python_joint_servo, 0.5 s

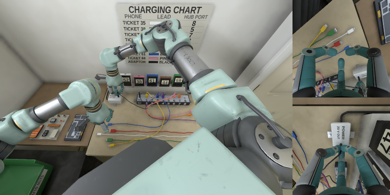R joints 99 22 -123 77 127 -72 133, 584 -150 77, 2 4 -100, 44 -90 -3, 0, tips 0 -8 147, 6 4 148, -6 4 147. L joints 73 12 -82 106 117 -122 9, 414 -13 85, 0 0 -100, 57 82 0, 24, tips 0 20 132, 17 -10 132, -17 -10 133. Torso joints 487. Base. Head -33 50. Camera 90 -42 598, 54 -35 -77, -54 -84 0
right.servo_j([1.725, 0.384, -2.140, 1.342, 2.211, -1.263, 2.316])
right.gripper.move(0.000)
right.move_thumb(0.000, -0.008, 0.147)
right.move_index(0.006, 0.004, 0.148)
right.move_middle(-0.006, 0.004, 0.147)
left.servo_j([1.273, 0.211, -1.431, 1.848, 2.043, -2.129, 0.152])
left.gripper.move(0.024)
left.move_thumb(0.000, 0.020, 0.132)
left.move_index(0.017, -0.010, 0.132)
left.move_middle(-0.017, -0.010, 0.133)
torso.move(0.487)
base.move(0.000, 0.000, 0.000)
head.move(-0.575, 0.873)

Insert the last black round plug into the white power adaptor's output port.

right.servo_j([1.727, 0.384, -2.142, 1.348, 2.211, -1.263, 2.322])
right.gripper.move(0.014)
right.move_thumb(0.000, -0.019, 0.146)
right.move_index(0.016, 0.009, 0.146)
right.move_middle(-0.016, 0.009, 0.146)
left.servo_j([1.242, 0.205, -1.436, 1.838, 2.004, -2.122, 0.140])
left.gripper.move(0.025)
left.move_index(0.018, -0.010, 0.132)
left.move_middle(-0.018, -0.011, 0.133)
head.move(-0.574, 0.873)
